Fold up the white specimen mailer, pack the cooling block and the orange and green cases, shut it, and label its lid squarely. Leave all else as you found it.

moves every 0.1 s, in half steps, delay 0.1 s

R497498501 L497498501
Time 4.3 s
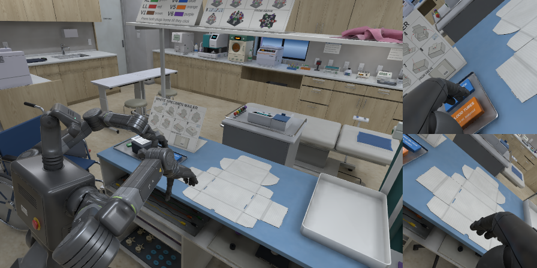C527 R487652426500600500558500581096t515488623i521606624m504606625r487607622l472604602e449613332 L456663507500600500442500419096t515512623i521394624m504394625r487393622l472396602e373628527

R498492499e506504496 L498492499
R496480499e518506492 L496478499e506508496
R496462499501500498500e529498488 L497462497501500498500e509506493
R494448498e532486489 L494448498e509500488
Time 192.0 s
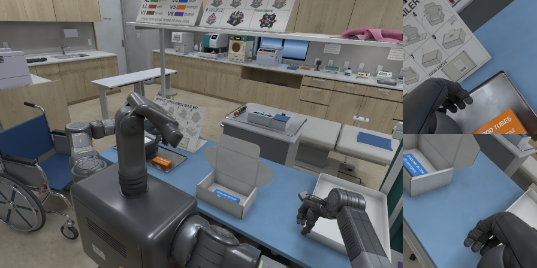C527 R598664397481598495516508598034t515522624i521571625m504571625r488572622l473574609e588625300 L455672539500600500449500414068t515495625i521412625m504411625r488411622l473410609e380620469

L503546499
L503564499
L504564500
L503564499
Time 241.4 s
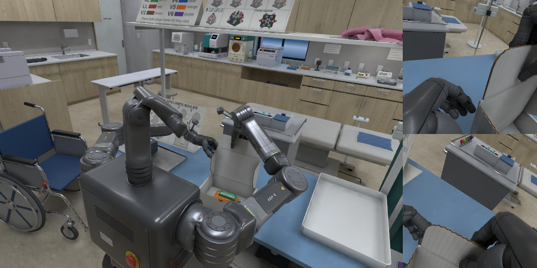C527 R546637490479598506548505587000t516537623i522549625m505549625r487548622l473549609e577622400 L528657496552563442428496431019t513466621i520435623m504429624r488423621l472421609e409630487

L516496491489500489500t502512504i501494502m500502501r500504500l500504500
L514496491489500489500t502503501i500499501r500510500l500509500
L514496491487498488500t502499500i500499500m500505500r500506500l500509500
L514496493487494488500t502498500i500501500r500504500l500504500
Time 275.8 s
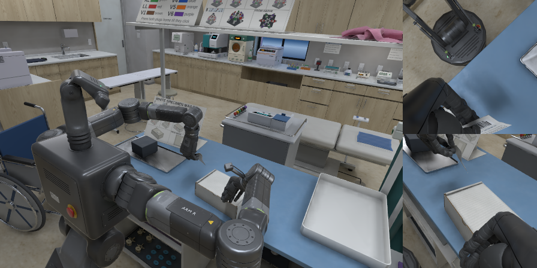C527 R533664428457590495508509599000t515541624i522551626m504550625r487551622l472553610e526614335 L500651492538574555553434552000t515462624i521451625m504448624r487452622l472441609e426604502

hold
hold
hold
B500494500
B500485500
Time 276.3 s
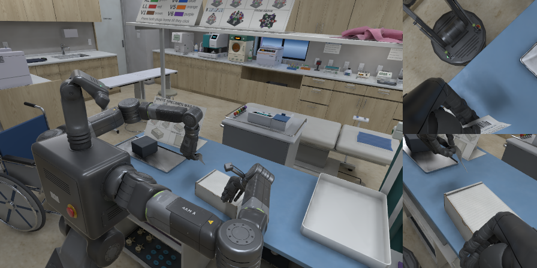C527 R533664429457590495508509599000t515541624i522551626m504550625r487551622l472553610e526614335 L500651492538574555554434552000t515462624i521451625m504448624r487452622l472441609e426604502

B500473500
L507500494 B500464500
B499455500
B499451500
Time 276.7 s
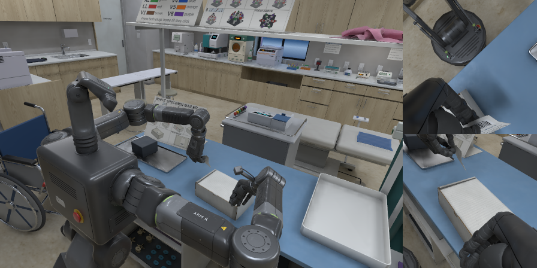C527 R545664420457590495508509599000t515541624i522551626m504550625r487551622l472553610e538614326 L512651484538574555554434552000t515462624i521451625m504448624r487452622l472441609e439604493

B499447500
B500447500
B500449500
B500454500
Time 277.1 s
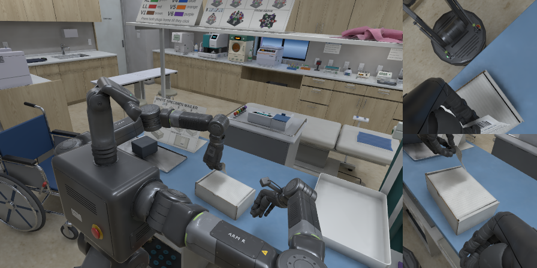C527 R561664409457590495508509599000t515541624i522551626m504550625r487551622l472553609e552614317 L528651472538574555554434552000t515462624i521451625m504448624r487452622l472441609e452604484

B500460501
B500469501
B499480500
Ri499497499 B499491499
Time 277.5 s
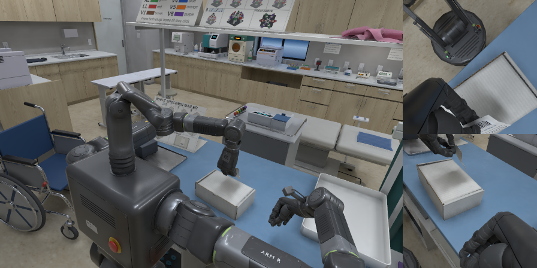C527 R574664400457590495507509599000t515541624i522551626m504550625r487551622l472553610e566614308 L541651464538574555554434552000t515462624i521451625m504448624r487452622l472441609e466604475

hold
hold
hold
Ri500497499
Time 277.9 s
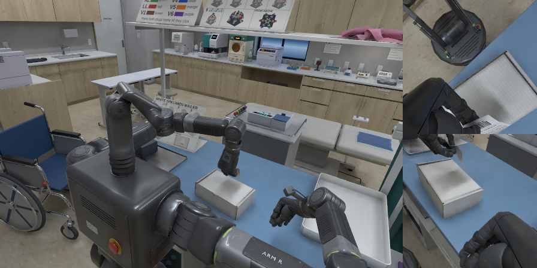C527 R574663400458590495507509599000t515541624i521551626m504550625r487551622l472553610e568614306 L541651464538574555553434553000t515462624i521451625m504448624r487452622l472441609e467604474

hold
hold
hold
hold
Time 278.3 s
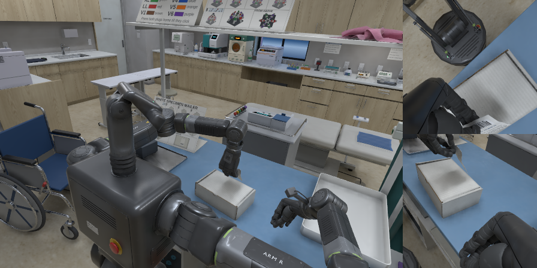C527 R575664400457590495508509599000t515541624i521551626m504550625r487551622l472553610e568614306 L542651463538574555554434552000t515462624i521451625m504448624r487452622l472441609e468604473

hold
hold
R506494522500500504500 L497506501
R513492544499500508500 L497514503
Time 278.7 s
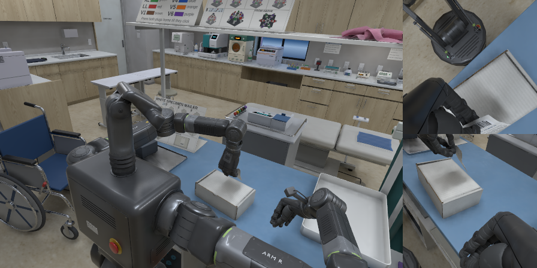C527 R575664400457590495508509599000t515541624i521551626m504550625r487551622l472553609e568614306 L541651463538574555553434552000t515462624i521451625m504448624r487452622l472441609e468604473

R514490562497498512500 L496518505
R513490564497498512500 L495518507
R512490563497498512500 L495518507
R510490562498500510500 L494520504
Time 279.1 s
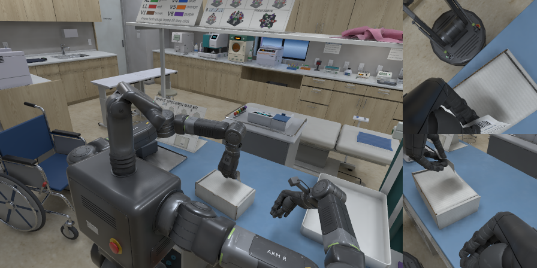C527 R577662412449586493506511599000t515541624i521551626m504550625r487551622l472553609e576624319 L541655464538574555553434552000t515462624i521451625m504448624r487452622l472441609e467607474

R506492561500500511500 L493518501
R503492562500500511500 L494518500
R502494561499500508500 L496518500
R499494562499500508500 L496518500500502500500
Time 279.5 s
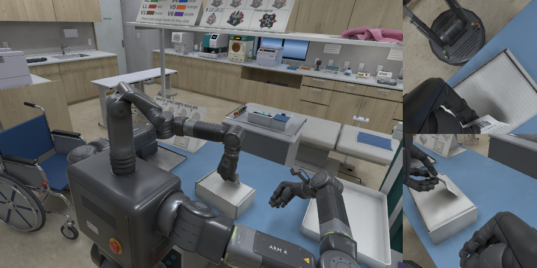C527 R579661424443582492505512599000t515541624i521551626m504550625r487551622l472553609e580630332 L541659464538574555554434552000t515462624i521451625m504448624r487452622l472441609e467609475

R497496561499500508500 L495518502
R493496562499500508500 L493518501
R489496560499498508500 L493518497
R483496558500498506500 L490518494
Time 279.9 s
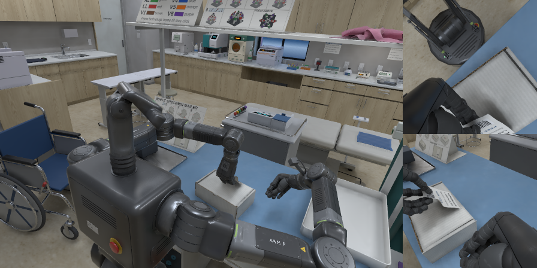C527 R578660435439579491503513599000t515541624i521551626m504550625r487551622l472553609e582633341 L540663465538574555554434552000t515462624i521451625m504448624r487452622l472441609e467611476

R479496558500500506500 L486518488
R473496556500500504500e502504548 L484520485
R468498552 L484520485
R463498550 L486522486
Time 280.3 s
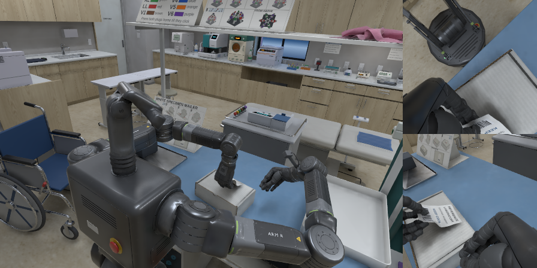C527 R574660446436576490502514599000t515541624i521551626m504550625r487551622l472553609e583636353 L538667463538574555554434552000t515462624i521451625m504448624r487452622l472441609e466613477

R458504546 L487522488
R454508544 L488522491
R456514541 L490520492e500506500
R454518540 L492520493
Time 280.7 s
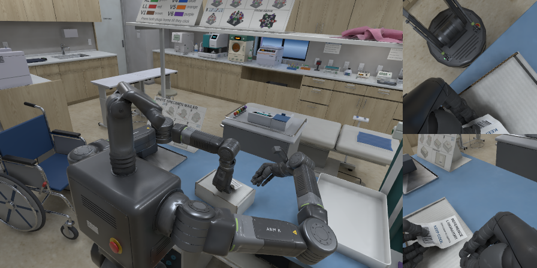C527 R565662456436576490502514599000t515541624i521551626m504550625r487551622l472553609e582638361 L536672460538574555554434552000t515462624i521451625m504448624r487452622l472441609e465616478

R454522535 L492518493
R455524532 L491518494
R470516520 L493510495
R486504509
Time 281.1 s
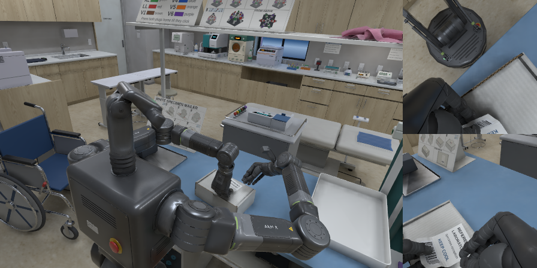C527 R558666461436576490502514599000t515541624i521551626m504550625r487551622l472553609e581640365 L535676460538574555554434552000t515462624i521451625m504448624r487452622l472441609e465617478

hold
hold
hold
R497498501499500502500 L497496501497498497500
L497494501496496494500
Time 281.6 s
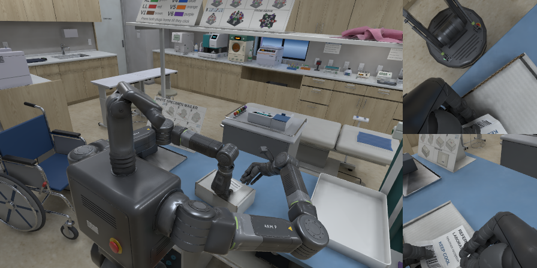C527 R558666462436576491502514599000t515541624i521551626m504550625r487551622l472553609e581640366 L535676459538574555554434552000t515462624i521451625m504448624r487452622l472441609e465617478

R496498500500500500500 L496494500494494493500
R496496499 L496496500496494494500
L496498500496494494500
L496500499496494494500
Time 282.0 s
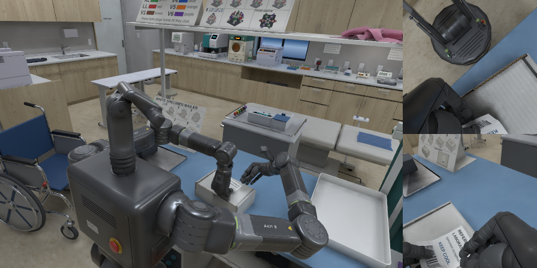C527 R557666462436576491502514599000t515541624i521551626m504550625r487551622l472553609e581640366 L535675459539575554550434556000t515462624i521450625m504448624r487452622l472441609e464617479

L496504499494494493500
L498506499494494493500
L497504501
hold
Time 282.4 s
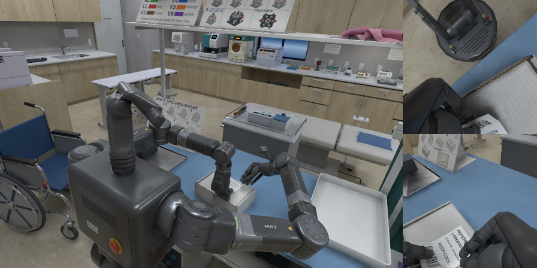C527 R558666462436576491502514599000t515541624i521551626m504550625r487551622l472553609e581640366 L535676459540575553544434560000t515462624i521450625m504448624r487452622l472441609e462619481

hold
R482502512
R467508528
R457512537e494504532
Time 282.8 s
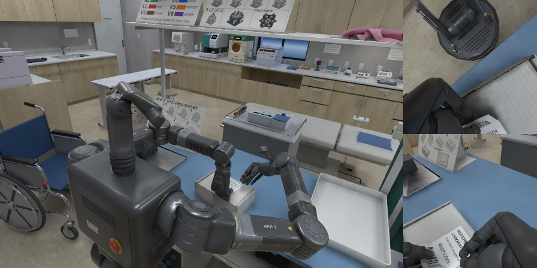C527 R557666462436576491502514599000t515541624i521551626m504550625r487551622l472553609e581641367 L535677459540575553544434560000t515462624i521450625m504448624r487452622l472441609e462619481

R459514538
R460516536
R463520533
R477520521
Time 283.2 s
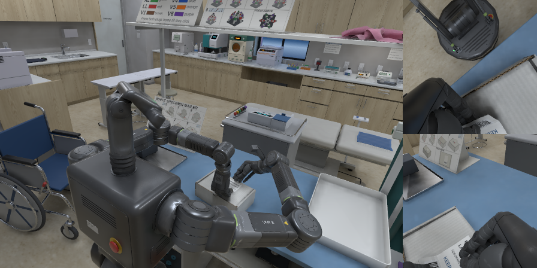C527 R549669470436576490502514599000t515541624i521551626m504550625r487551622l472553609e579642373 L535677459540575553544434560000t515462624i521450625m504448624r487452622l472441609e462619481

R490520509
R499518502
R499518502
R497514501
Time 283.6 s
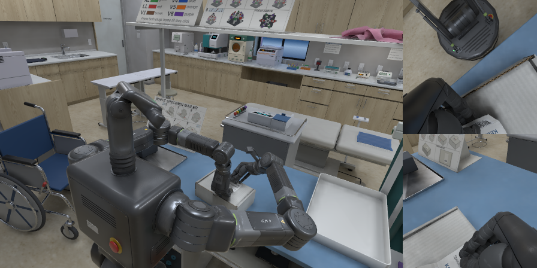C527 R547674472436576491502514599000t515541624i521551626m504550625r487551622l472553609e578644375 L535677459540575553544434560000t515462624i521450625m504448624r487452622l472441609e462619481

R497510501 Lt501496499i500499500
Rl499501500 Lt500499500m500501500
R497508497 Lt500501500m500499500r500499500
Lt500501500i500498501m500498500r500498500l500498500
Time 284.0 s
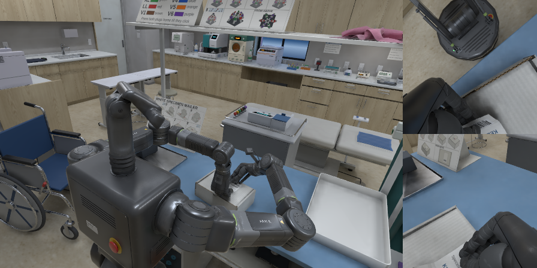C527 R547675473436576491502513599000t515541624i521551626m504550625r488549621l474551609e577645376 L535676459540575553544433560000t515462624i521451625m504448624r487452622l472441609e462619481

Lt500501500i500496501m500497500r500497500l500497500
Lt500502500i500493502m500497500r500497500l500497500
Lt500505499i500490500m500494500r500493500l500494500
Lt500508500i500484500m500491501r500487500l501492500
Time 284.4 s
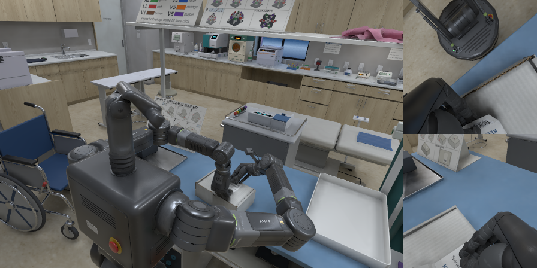C527 R547675473436576491502513599000t515541624i521551626m504550625r488549620l474551608e577645376 L535677459540575553544434560002t514464624i521449626m504445624r487450622l472438609e462619481

Lt501505500i500484497m500492501r501490500l501495500
Li500488497m500493501r500492500l501499500
Li500498500m500494501r500496500l500502500
Li500502501m500494500
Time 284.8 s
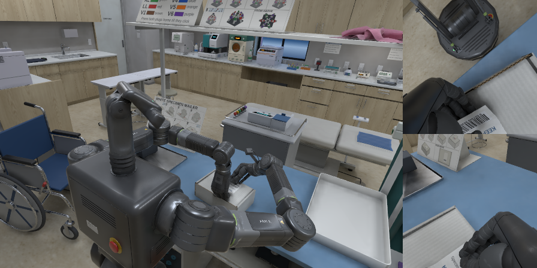C527 R547675473436576491502514599000t515541624i521551626m504550625r488548620l475551608e577645376 L535676460540575553544433560021t515471624i521432623m504438625r487437622l473432609e462619481

Li500503502m500494501
L497498497i500503501
L495496496m499494501
L497494497m499494501
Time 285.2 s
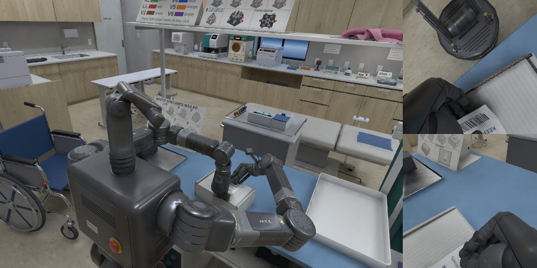C527 R547675473436576491502514599000t515541624i521551626m504550625r488548620l475551608e577645376 L535676460540575553544433560020t515471624i521435625m504437625r487435622l472433609e462619481

L496494499
L497492497m500496501
L495490496
L489480489
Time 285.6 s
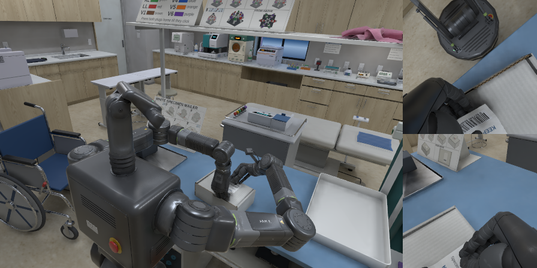C527 R547675473436576491502514599000t515541624i521551626m504550625r488548620l475551608e577645376 L535675460540575553544433560022t515471624i521436626m504432626r487435622l472433609e462619481

L483472483m500503499
L479466477m500504499
L477470482499498502500t500498500i500504499r500504500l500503500
L473482513491494507500t500496500i500506500m500505500r500506500l500505500
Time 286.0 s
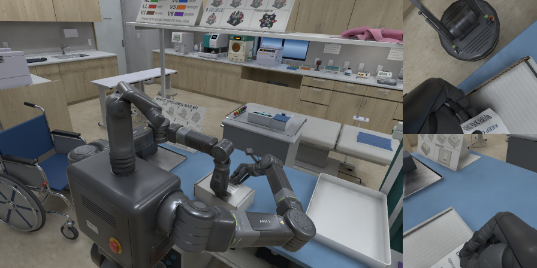C527 R547675473436576491502514599000t515541624i521551626m504550625r488547620l475552608e577645375 L533671457541575553544433560021t515471624i521436626m504434625r487435622l472433609e461617481

L467494545482488512500m500505500r500506500
L463500567477482514500t500496500i500505500m500505500r500506500l500505500e460508529
L461502571476480516500t500496500i500506500m500505500r500506500l500505500
L461506571476482516500t500496500i500506500m500505500r500506500l500505500
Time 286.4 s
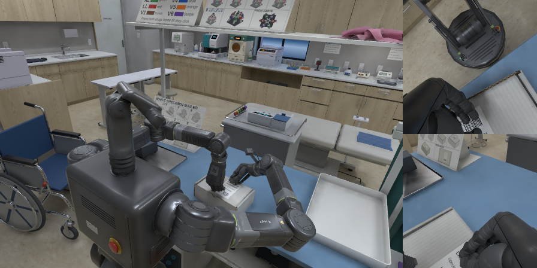C527 R547675473436576491502514599000t515541624i521551626m504550625r488547620l475551608e577645376 L527670462532582548544442569011t515467624i521442626m504439625r487442622l472439609e456617485

L464512563479484515500t500496500i500506500m500505500r500505500l501505500
L477522542485490511500t500496500m500505500l501505500
L491532518t499496500m500505500
L497538501t499496500m500504500l500502500
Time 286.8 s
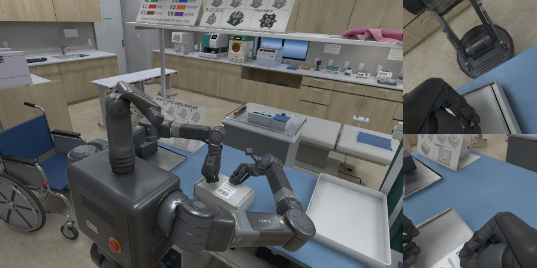C527 R547675473436576491502514599000t515541624i521551626m504550625r488547620l475551608e577644375 L521672474519590538540457581000t516462624i521448626m504446625r487449622l473445609e450620489

R495504496 L499532497t500499500m500501500
R483504483 L496518499t501494498i500504498m500501499
R468504466 Lm500501499
R458506455 L497502501t501495498i500502499
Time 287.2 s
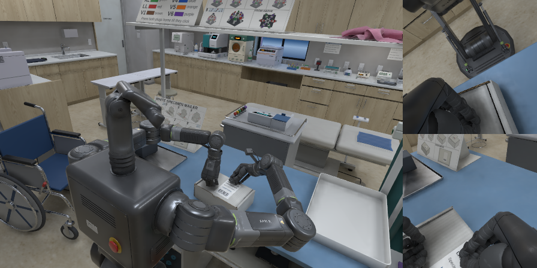C527 R546675471436576491502513599000t515541624i521551626m504550625r488548620l474552609e578645373 L520679474519591538541458581000t515460624i521450625m504449625r487449622l472447609e450624489

R454506454 Lt501496499
R452508453
R452508453
R452508453e507498460
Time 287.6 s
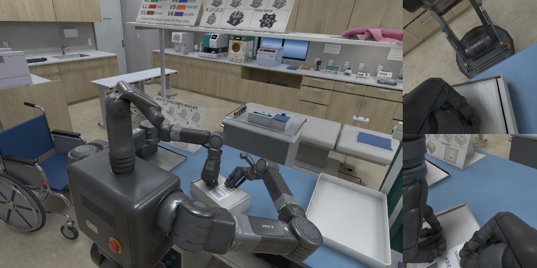C527 R540675464437577492503513599000t515541624i521551626m504550625r488549621l473552608e579645367 L520678474518591538541458581000t515460624i521450625m504450625r487449622l472447609e450624488

R453510455 Le502496501
R466510467
hold
Li500501499
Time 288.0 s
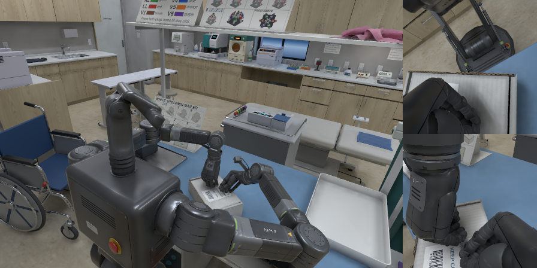C527 R533675457437577492503513599000t515541624i521551626m504550625r488549621l472551608e580644361 L520678474519591538541458581000t515460624i521451625m504450625r487449622l472447609e450623489

Lt500496498
Li500501500
R497510501497496503500 L500502506500494500500i500501500
R504510510497490503500 L503502510500488500500t501497499
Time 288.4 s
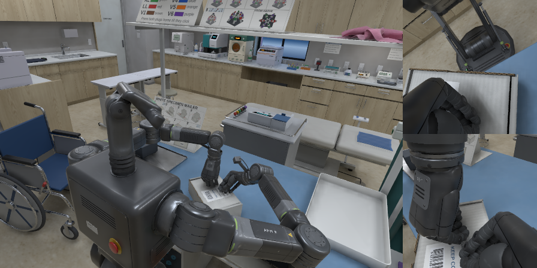C527 R533675457437577491502513599000t515541624i521551626m504550625r488549621l473551608e580644360 L520678474519591538541458581000t514460624i521451625m504450625r487449622l472447609e450623489

R512508520497482503500 L507504516500482500500
R517506526499480502500 L508504518500480500500
R519506527499480502500 L510504519501480498500
R521506528500480500500 L510504519501478498500
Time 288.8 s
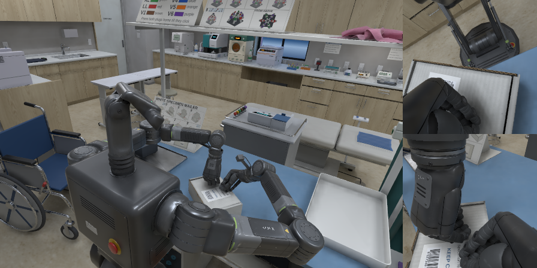C527 R536675460437576483490514598000t515541624i521551626m504550625r488546619l476550608e579645368 L522678476514591540530458586000t514460624i521451625m504450625r487449622l472447609e451623488

R521506528500478500500 L510504517500478500500
R519504527500478500500 L509504516500480500500
R519504527500480500500 L509504516500480500500
R519504527500480500500 L509504516500480500500
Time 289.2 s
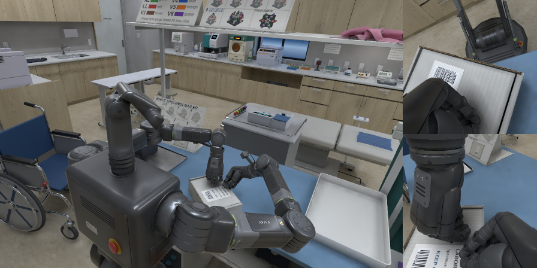C527 R540676465441576474477514596000t515541624i521551626m504550625r488546619l473553609e577645378 L523678479508591541518458589000t514460624i521451625m504450625r487449622l472447609e452624488

R517502528499478502500 L510504517500480500500
R515498527500478500500 L509504516503480499500
R516496526500480500500 L509504514503478499500i500499500
R514496525500480500500 L509504514500478500500
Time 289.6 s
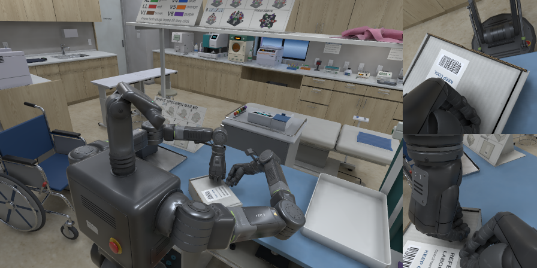C527 R543676470444576467465514593000t515541624i521551626m504550624r488551622l473553609e574645386 L525678482503591542508458590000t514460624i521451625m504450625r487449622l472447609e453624487

R512496520500484500500 L508504512500482500500
Lt500497499
hold
R498498499
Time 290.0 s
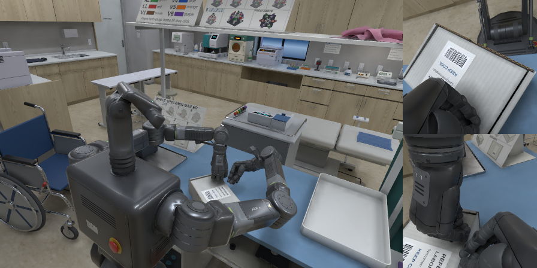C527 R545676472447576462457514589000t515541624i521551626m504550624r488551622l473553609e570643394 L526678483499591542499458591000t514460624i521451624m504450624r487449622l472447609e454624486

hold
R497496501 L499502504
R501482503 L499492504
R503466503 L497482501
R507458503 L498474499
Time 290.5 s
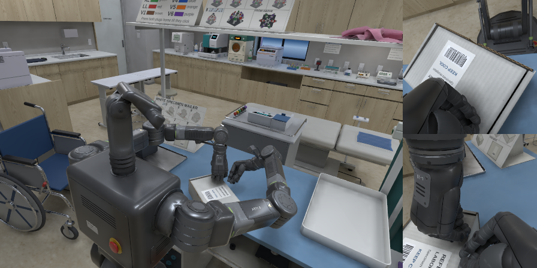C527 R546674473447576462457514589000t515541624i521551626m504550624r488551622l473553609e571642395 L526677484499591542499458591000t514459623i521449625m504450624r487449622l472447609e454623486

R508460501e503474508 L496472494501502498500e499480502
R514462501503496497500 L491474473503514497500i500502500
R523466501507494494500 L487478447505528498500t501497499
R525470501507490492500 L483482429506538496500
